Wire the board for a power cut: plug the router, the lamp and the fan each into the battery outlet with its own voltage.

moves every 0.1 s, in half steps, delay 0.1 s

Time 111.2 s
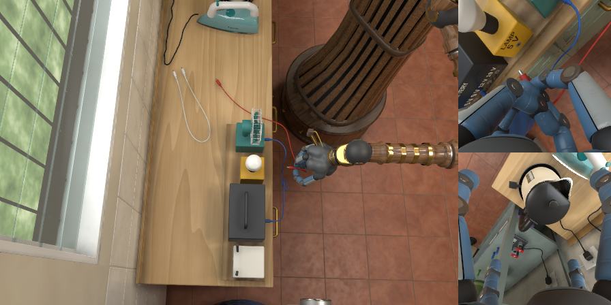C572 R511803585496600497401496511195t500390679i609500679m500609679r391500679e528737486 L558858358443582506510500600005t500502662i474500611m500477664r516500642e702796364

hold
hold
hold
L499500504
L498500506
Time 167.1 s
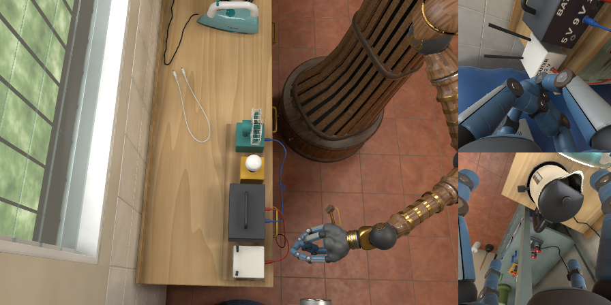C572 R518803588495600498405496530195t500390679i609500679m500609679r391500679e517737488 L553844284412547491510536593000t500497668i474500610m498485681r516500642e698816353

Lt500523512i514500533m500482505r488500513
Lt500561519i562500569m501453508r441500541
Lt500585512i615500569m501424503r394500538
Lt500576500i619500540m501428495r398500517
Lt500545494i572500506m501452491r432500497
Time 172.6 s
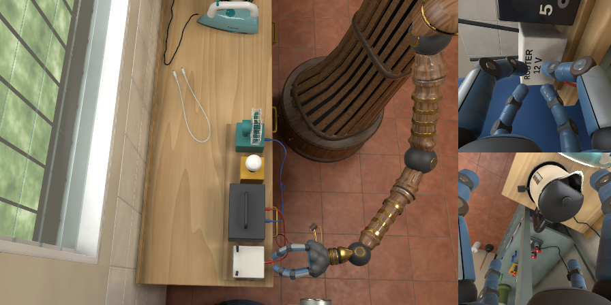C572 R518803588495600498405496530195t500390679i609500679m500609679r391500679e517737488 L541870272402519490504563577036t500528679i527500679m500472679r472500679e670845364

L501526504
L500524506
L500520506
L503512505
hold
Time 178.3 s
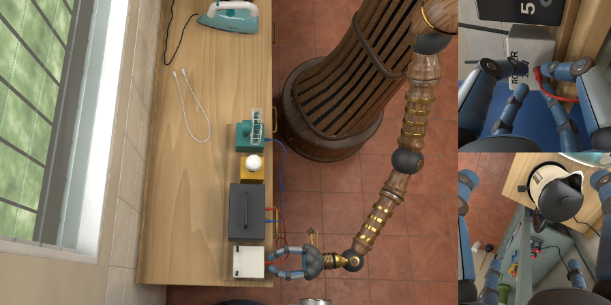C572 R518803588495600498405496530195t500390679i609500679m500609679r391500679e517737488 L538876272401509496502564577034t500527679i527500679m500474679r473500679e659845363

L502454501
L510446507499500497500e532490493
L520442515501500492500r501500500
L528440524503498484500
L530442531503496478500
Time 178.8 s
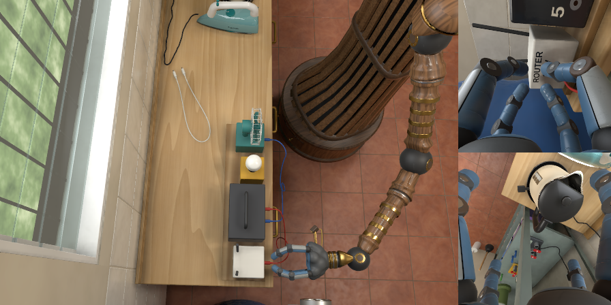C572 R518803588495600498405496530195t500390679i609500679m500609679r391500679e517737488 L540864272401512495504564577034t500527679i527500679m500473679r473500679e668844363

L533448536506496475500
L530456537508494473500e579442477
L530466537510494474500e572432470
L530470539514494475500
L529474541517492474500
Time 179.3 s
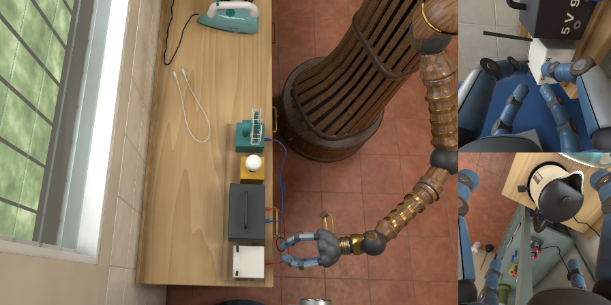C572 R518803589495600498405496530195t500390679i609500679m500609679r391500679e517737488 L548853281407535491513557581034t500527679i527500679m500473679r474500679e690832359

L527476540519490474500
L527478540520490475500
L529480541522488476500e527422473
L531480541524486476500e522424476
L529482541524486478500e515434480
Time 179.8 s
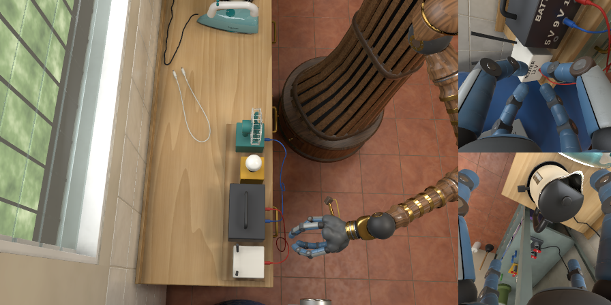C572 R518803588495600498405496530195t500390679i609500679m500609679r391500679e517737488 L557848292419557490515537592034t500527679i527500679m500473679r474500679e703812353

L525484535522488484500
L519486527518490489500
L517488524516492490500
L517488526516492490500
L521486532518490489500
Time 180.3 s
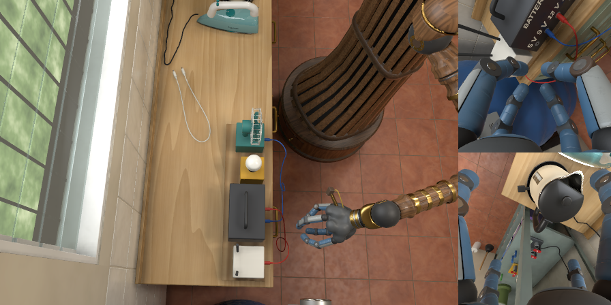C572 R518803588495600498405496530195t500390679i609500679m500609679r391500679e517737488 L563845300429570493507518598034t500527679i527500679m500473679r474500679e707800351

L526484536520488490500
L525484535517488493500e511474499
L520488529514490494500e509476499
L511492518
L505496506
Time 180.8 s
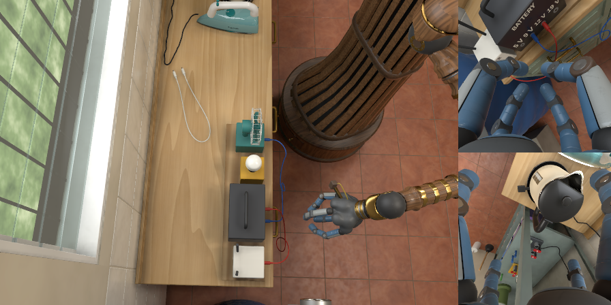C572 R518803589495600498405496530195t500390679i609500679m500609679r391500679e517737488 L569842308435576497497502600034t500527679i527500679m500473679r474500679e711793351

hold
hold
Li501500500r499500501
Lt500512505i517500505m500488504r483500506
Lt500534507i555500507m500461507r444500508
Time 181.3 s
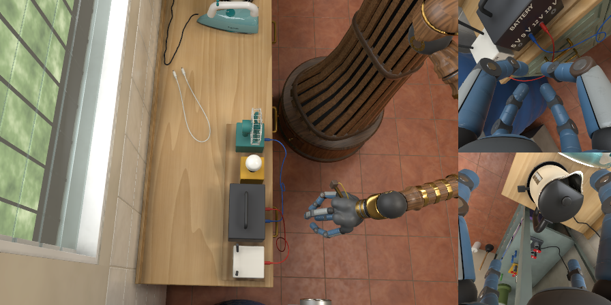C572 R518803588495600498405496530195t500390679i609500679m500609679r391500679e517737488 L570842309436576498497500600034t500527679i527500679m500473679r473500679e711792351

Lt500561504i595500492m500441505r404500491
Lt500564497i592500478m500438498r408500477
Lt500543493i558500476m500452492r442500476
Lt500522494i525500484r476500485
Lt500510497i512500491r486500489
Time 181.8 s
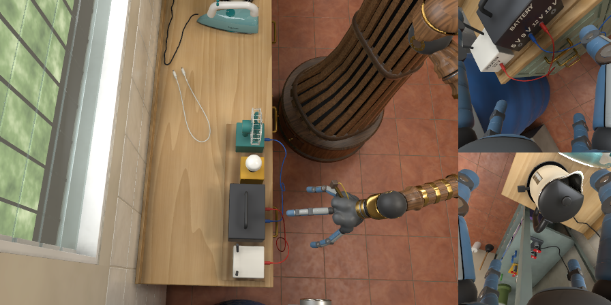C572 R518803588495600498405496530195t500390679i609500679m500609679r391500679e517737488 L570842309436576498497500600180t500601682i632500669m500402683r368500668e711792351

Li509500493
hold
Lt500499500
L494496513500502500500t500490500m500505500
L480496529500506500500t500487500m500511500
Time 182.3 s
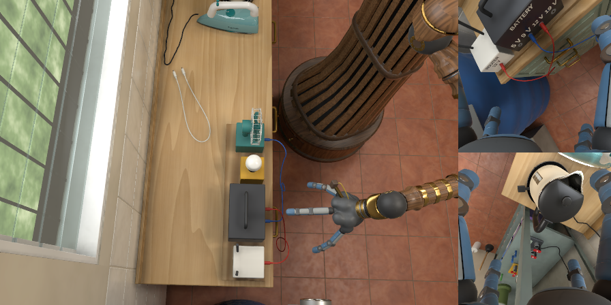C572 R518803588495600498405496530195t500390679i609500679m500609679r391500679e517737488 L570842309436576498497500600195t500611679i645500659m500390679r354500658e711792351

L464490547500510500500t500489500m500512500
L449482562500516500500t500492500m500511500e462490475
L440474569501520498500t500494500m500511500e451482468
L438470569501520498500t500495500m500512500e443486467
L438470569500518500500t500495500m500512500e443486469
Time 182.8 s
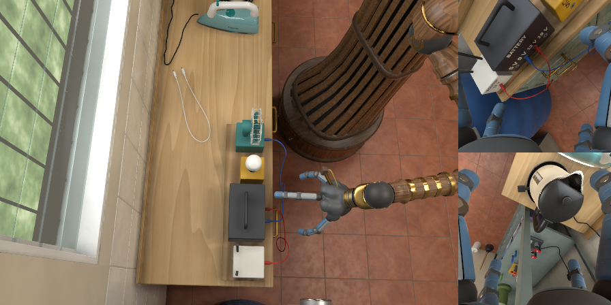C572 R518803588495600498405496530195t500390679i609500679m500609679r391500679e517737488 L559839322436577505509500600167t500594679i645500659m500407679r354500658e704790346

L437470568500518500500t500493500m500512500e438486470
L439472567500516500500t500492500m500512500e438486472
L443476562499514502500t500492500m500512500e443486476
L452482552499514502500t500492500m500512500
L464484541500510500500t500492500m500512500
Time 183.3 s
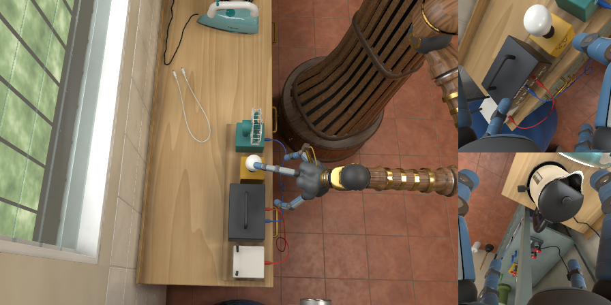C572 R518803588495600498405496530195t500390679i609500679m500609679r391500679e517737488 L541832339438577515524500597137t500583679i645500659m500426679r354500658e689786338

L476490528500506500500t500492500m500512500
L491494516t500492500m500512500
Lt500491500m500512500
Lt500489500m500512500
Lt500488499m500512496
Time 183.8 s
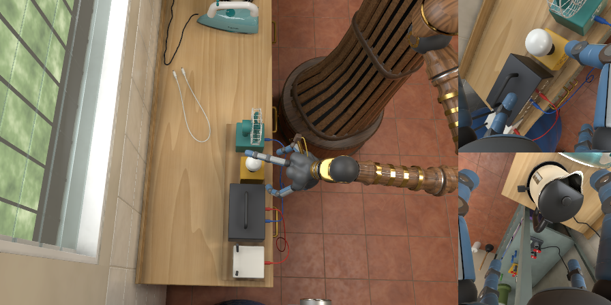C572 R518803588495600498405496530195t500390679i609500679m500609679r391500679e517737488 L536830346439577518529500596106t500570679i645500659m500444679r354500658e682785336

L499498502t500488499m500513491
R501494503e502498494 L499492502t500488500m500510490e494494498
R501480503e502484494 L501478503t500489500m500511488e494482498
R501466504e502468494 L503462503t500489497m500512492e496468499
R501454504e503460497 L503450505t500488491m500511496e494458498
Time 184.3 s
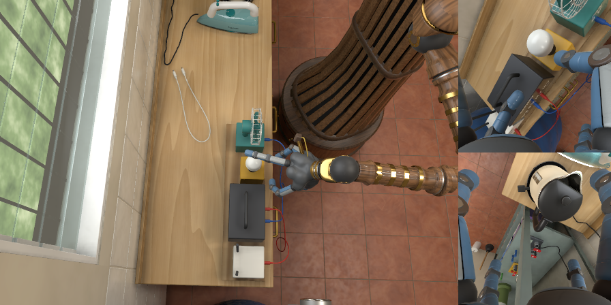C572 R518800588495600498405496530195t500390679i609500679m500609679r391500679e517735488 L535828345439577518529500596067t500550679i645500659m500464667r354500658e682783336

R503450503e504460495 L501448504t500490489e492456498
R501454503e504462495 L501452503t500488488m500506499e492458498
R501460503e502464494 L501458503t500489493m500506500e494462498
R501462503e501464496 L501460503t500491496e494462498
R501462504e501464496 L501460503t500495499m500502500e494462498
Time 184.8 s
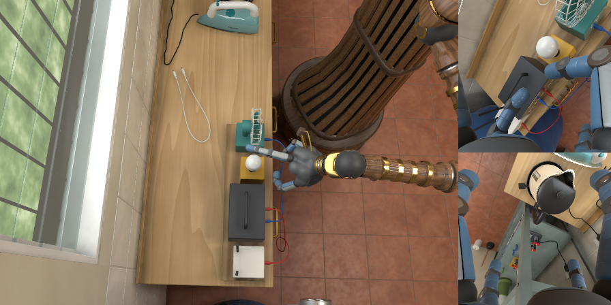C572 R518788588495600498405496530195t500390679i609500679m500609679r391500679e517723488 L536815345439577518529500596035t500531664i645500659m500476663r354500658e682771336

R501462504e501466496 L501460503t500496500e494464498
R501462504e502466494 L501460504t500496500e494464498
R501470503e502470494 L501468504t500499499m500501499e494466500
R501484503e500480494 L501482503t500498498i500500499m500504497r502500501e496478501
Lt500497500i501500499m499500500r500500499e494494500
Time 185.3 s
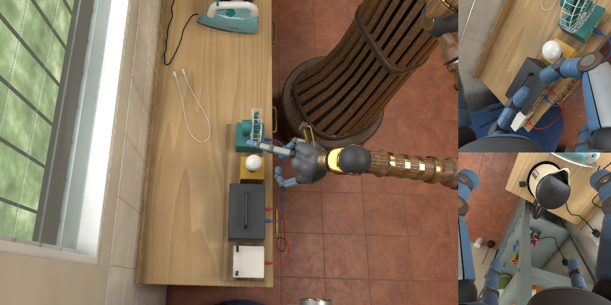C572 R518778588495600498405496530195t500390679i609500679m500609679r391500679e517713488 L536805346439577518529500596026t500524663i645500659m500479663r354500658e682761336

Lt500498500m500502499r501500500
Lt500497498i500500499m500505497r503500503
Lt500499501i504500496m500499501r499500500
Lt500500501m500497502r499500499
Li505500496r500500499
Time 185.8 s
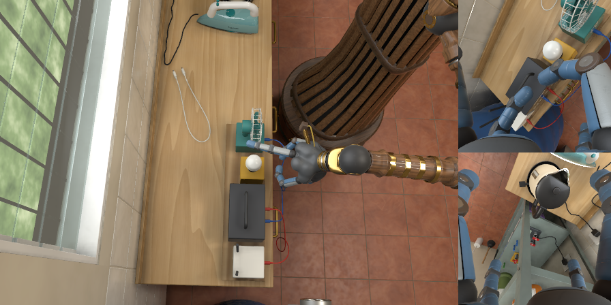C572 R518777588495600498405496530195t500390679i609500679m500609679r391500679e517712488 L536805345439577518529500596018t500521661i641500662m500483660r356500659e682760336

Li496500503r505500504
Li491500507r508500506
Li488500509r509500506
Li487500509r506500504
Li487500508r505500503
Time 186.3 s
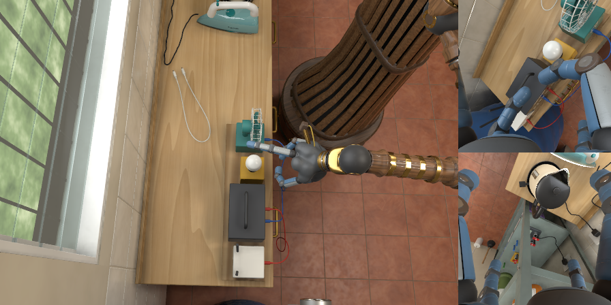C572 R518777588495600498405496530195t500390679i609500679m500609679r391500679e517712488 L536805345439577518529500596022t500521663i635500667m500479663r363500664e682760336

Li487500508r505500503
Li487500507
Li486500506
Li486500506
Li486500505
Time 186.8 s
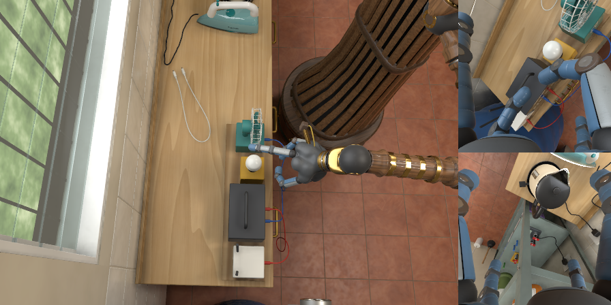C572 R518777588495600498405496530195t500390679i609500679m500609679r391500679e517712488 L536805345439577518529500596023t500521663i614500679m500479663r370500668e682760336

Li486500505r501500500
Li486500504
Li485500504r511500506
Li485500503r513500507
Li485500502r513500507
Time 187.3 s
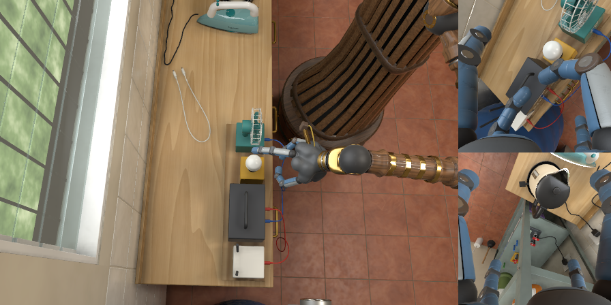C572 R518777588495600498405496530195t500390679i609500679m500609679r391500679e517712488 L536805345439577518529500596023t500521663i593500686m500479663r373500669e682760336

Li485500502r514500506
Li485500501r514500505
Li485500501r514500505
Li485500500r514500504
Li485500499r514500504
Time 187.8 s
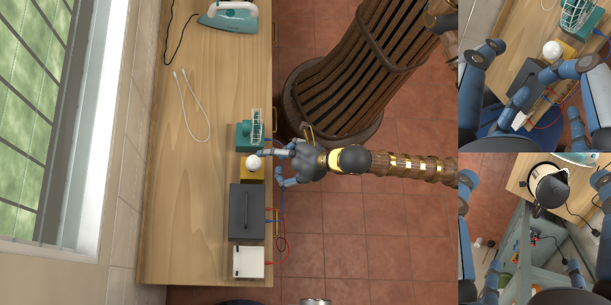C572 R518777588495600498405496530195t500390679i609500679m500609679r391500679e517712488 L536805345439577518529500596022t500521663i569500689m500479663r395500679e682760336

Li485500499r514500503
Li485500498r514500502
Li486500498r514500502
Li486500497r514500501
Li486500496r514500501
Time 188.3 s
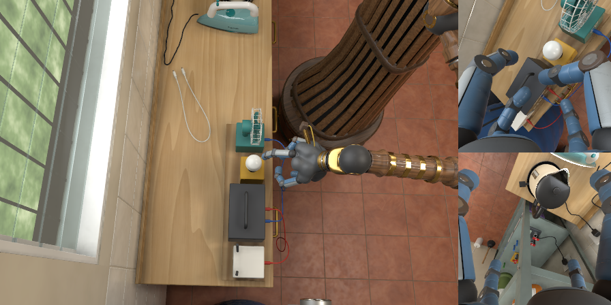C572 R518777588495600498405496530195t500390679i609500679m500609679r391500679e517712488 L536805345439577518529500596022t500521663i546500687m500479663r417500684e682760336

L491502516500502500500i486500496r514500500
L472508535500506500500i486500495r514500500
L448510553500508500500i487500495r514500499e437504486
L428510563500508500500i487500494r514500499e415498484
R501500504 L418508568500510500500i487500494r514500498e406498485
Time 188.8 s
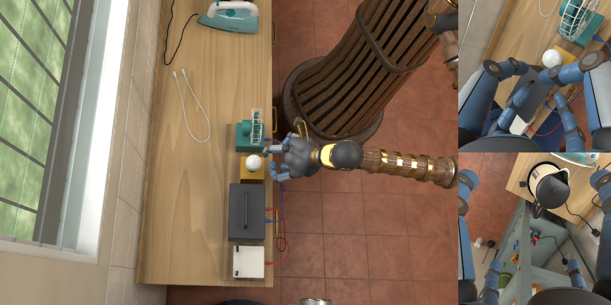C572 R518777588495600498405496530195t500390679i609500679m500609679r391500679e517712488 L529807352440577521533500594023t500521663i525500680m500479663r438500684e675761335

L416506568500510500500i488500493r514500497e401500490
L414504565499510502500i488500493r514500497e397500495
L414506565499510502500i488500492r513500496
L418512566500512500500i489500492r513500496
L419516569498512499500i489500492r513500495e398510512
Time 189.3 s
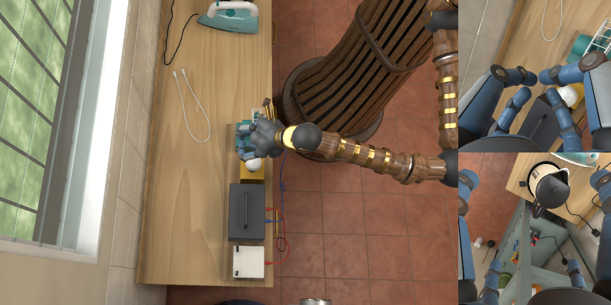C572 R518777588495600498405496530195t500390679i609500679m500609679r391500679e517712488 L505809369443577527542500591023t500521663i506500670m500479663r460500680e648760332

L423522572497512501500i489500491r513500495e400510517
L430530574499512502500i490500491r512500494e407514521
L438538577499512502500i490500491r512500494e412524527
L445542581499512502500i491500490r512500493e419528529
L453548584499512502500i491500490r512500493e425532533
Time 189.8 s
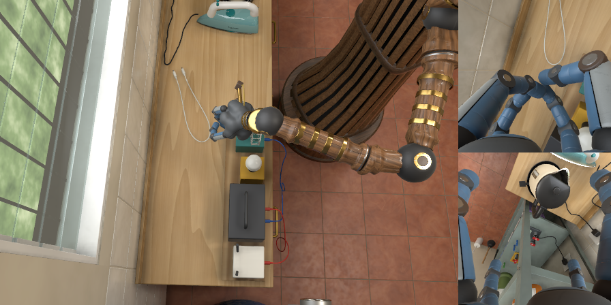C572 R518777588495600498405496530195t500390679i609500679m500609679r391500679e517712488 L485817388447578533553500585023t500521663i490500657m500479663r478500673e623764337

L458552585499512502500i492500490r511500493e430532535
L465554585499512502500i492500489r511500493e436534536
L470556587500510500500i493500489r511500492e437532539
L474558588500510500500i494500490r511500492e441532540
L475556586499510502500i496500492r510500492e442534543
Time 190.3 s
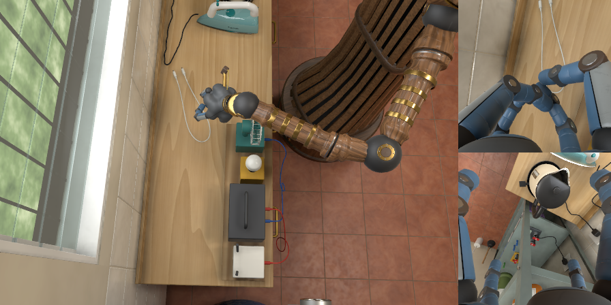C572 R518777588495600498405496530195t500390679i609500679m500609679r391500679e517712488 L473832412452578540563499578022t500521662i477500640m500479663r490500665e604771346

L477556587499510502500i497500493r510500492e444534545
L477558587500508500500i498500494r510500492e444534550
L477558587500508500500i498500494r510500491e445534554
L477560585499508502500i499500494r509500491e446534556
L474562582499508502500i499500495r509500491e447534561
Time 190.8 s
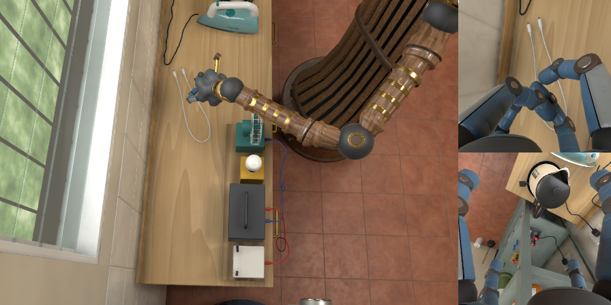C572 R518777589495600498405496530195t500390679i609500679m500609679r391500679e517712488 L465848436456578544570499572023t500521663i473500628m500479663r498500658e589780358

L471564579499508502500i500500495r508500492e447536567
L471564573499506502500i500500495r508500493e451534568
L472560562500504500500i501500496r508500493e456532568
L477552547500504500500i501500496r507500493e465528558
L482540532i501500496r507500493e475522547
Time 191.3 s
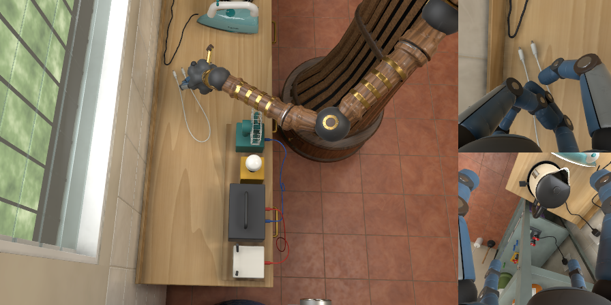C572 R518778589495600498405496530195t500390679i609500679m500609679r391500679e517711488 L457866456459578547575499566023t500521663i473500618m500479663r508500649e576788375

L488526517499500502500r507500493e483514533
L496508505499500502500i501500499r507500493
L502498501r507500493
Lr507500492
L503498499r507500492
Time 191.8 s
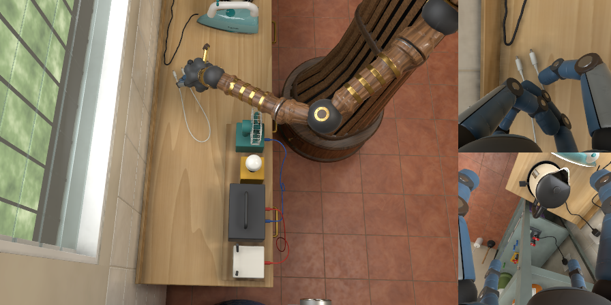C572 R518778589495600498405496530195t500390679i609500679m500609679r391500679e517711488 L454873461460578547576500565023t500521663i474500611m500479663r514500644e572791381

Lr507500492
L503498499r507500492
L503498497r507500491
hold
L503498499
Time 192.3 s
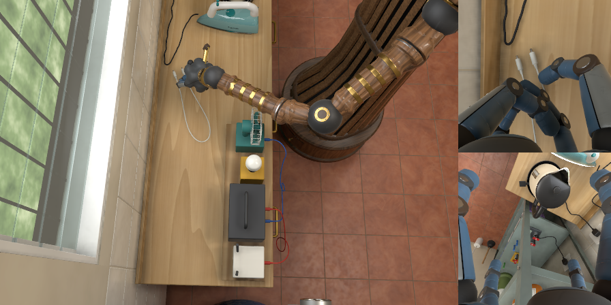C572 R518778589495600498405496530195t500390679i609500679m500609679r391500679e517711488 L454873461459578547576500565023t500521663i474500611m500479663r516500643e573791381

hold
hold
hold
Le487480502
Le478460497
Le475456498
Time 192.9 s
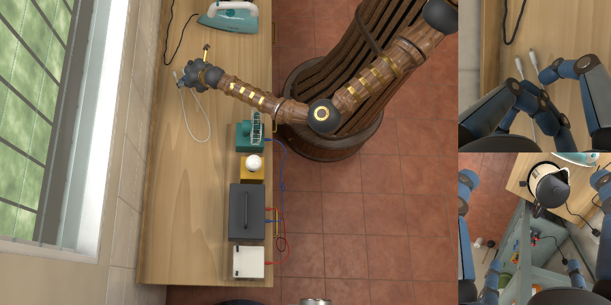C572 R518777589495600498405496530195t500390679i609500679m500609679r391500679e517711488 L454873461459578547576500565023t500521663i474500611m500479663r516500642e572789381

Le477458501
Le475456505
Lr507500491e479460506
hold
Le494496506
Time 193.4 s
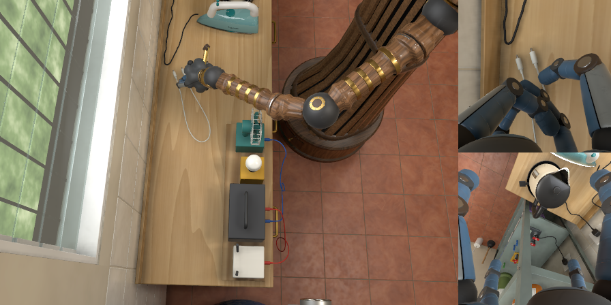C572 R518778589495600498405496530195t500390679i609500679m500609679r391500679e517711488 L454873461459578547576500565023t500521663i474500611m500479663r516500642e566776380

hold
hold
hold
L490516512500502500500
L476534524500506500500
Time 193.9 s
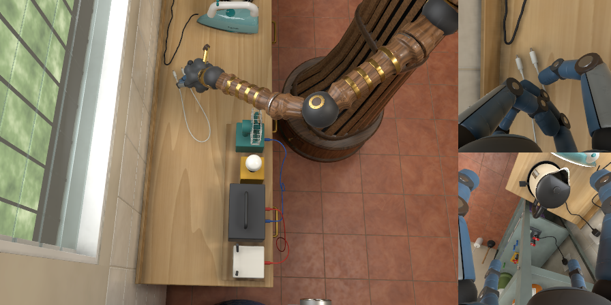C572 R518777589495600498405496530195t500390679i609500679m500609679r391500679e517712488 L453873461459578547576500565023t500521663i474500611m500479663r517500642e565775380

L471542533500506500500
L470540528500504500500
L481536526499502502500
L494532519
L499526510499500502500e492518533
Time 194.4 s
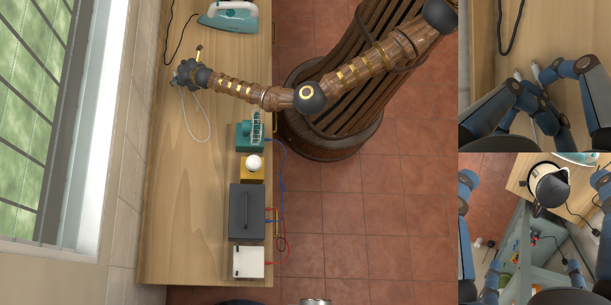C572 R518778589495600498405496530195t500390679i609500679m500609679r391500679e517712488 L446884468462578549579499562023t500521663i474500611m500479663r517500642e561786394

L502520507
L501510503
L501504503
hold
hold
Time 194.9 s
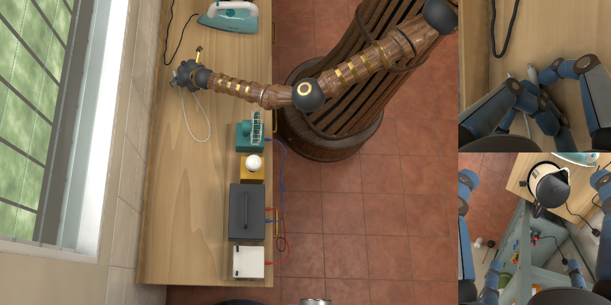C572 R518778589495600498405496530195t500390679i609500679m500609679r391500679e517712488 L445888469462578549579500562022t500521662i474500611m500480662r517500642e560789399

L504498501
L504496501
hold
hold
hold
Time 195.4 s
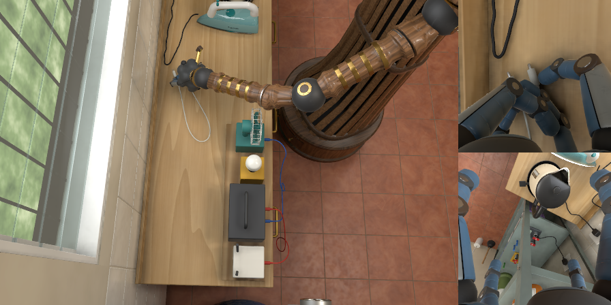C572 R518778589495600498405496530195t500390679i609500679m500609679r391500679e517712488 L445888470462578549579500562022t500521663i474500611m500479662r517500642e560789398

hold
hold
L504496501
hold
hold
